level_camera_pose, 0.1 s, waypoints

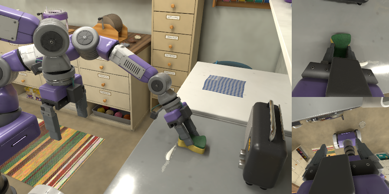R -196 354 478, 0 100 0, -40 0 -92, 94. L 163 526 620, 50 77 -39, -57 -4 -82, 39. Camera 553, 0 50 87, 100 0 0
R451588369500600500460500408094 L541631405550577461443496418039

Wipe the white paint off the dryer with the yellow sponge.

R451589370500600500460500408094 L539633408550577462444496417037
